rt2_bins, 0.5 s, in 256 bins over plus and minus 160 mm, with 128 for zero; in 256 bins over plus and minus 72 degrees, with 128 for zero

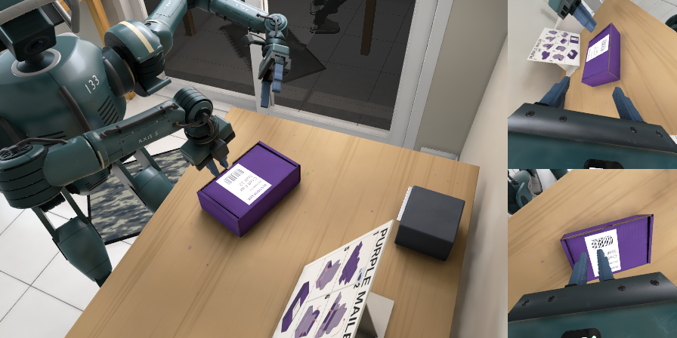R 360 177 129, -4 17 -99, -4 99 17, 18. L 284 423 142, 57 -73 -37, -54 0 -84, 80. Base. Camera 931 -178 852, -52 42 -74, 69 71 -9

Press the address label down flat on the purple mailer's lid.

0 133 64 163 137 120 127 69 128 128 128 128 128 128 70 128 128 128
